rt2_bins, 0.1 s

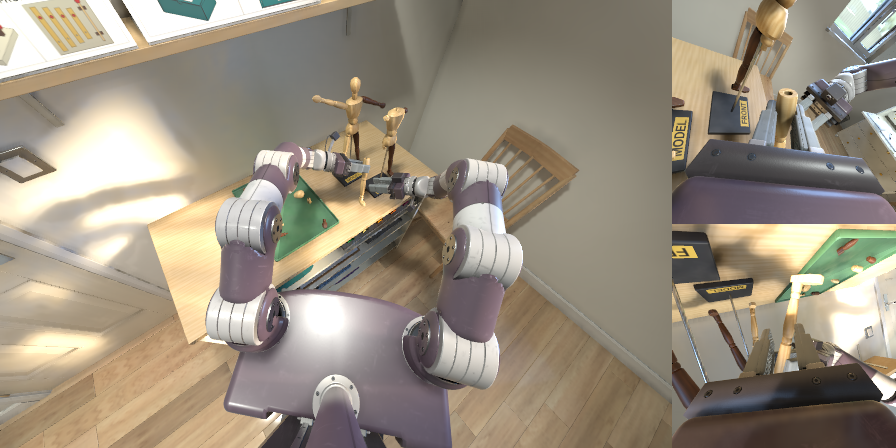R 592 -49 154, 28 87 -41, -93 35 10, 31. L 628 -3 202, 25 -92 -29, -86 -35 38, 24. Base. Camera 12 10 801, 51 8 -86, 15 -99 0

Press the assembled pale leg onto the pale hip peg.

0 132 126 132 119 94 138 172 128 128 128 128 128 128 255 128 128 128
